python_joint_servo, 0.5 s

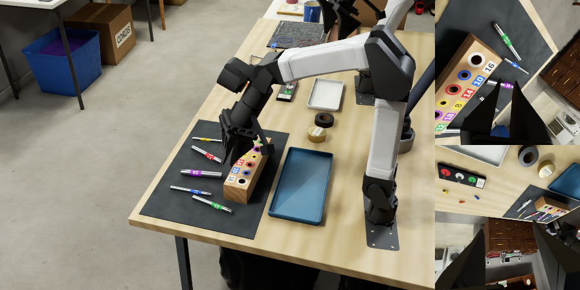R joints 49 -33 102 78 100 16, 193 -176 243, 49 29 -82, -50 87 1, 75. L joints 14 3 108 45 104 -56, 425 288 111, 44 14 -89, 81 36 46, 20. Camera 260 1107 790, 18 -78 -60, -98 -20 -4
right.servo_j([0.850, -0.581, 1.773, 1.361, 1.749, 0.275])
right.gripper.move(0.075)
left.servo_j([0.243, 0.060, 1.884, 0.780, 1.810, -0.976])
left.gripper.move(0.020)

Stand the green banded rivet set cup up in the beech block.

left.servo_j([0.028, 0.105, 1.857, 0.774, 1.582, -0.695])
left.gripper.move(0.028)
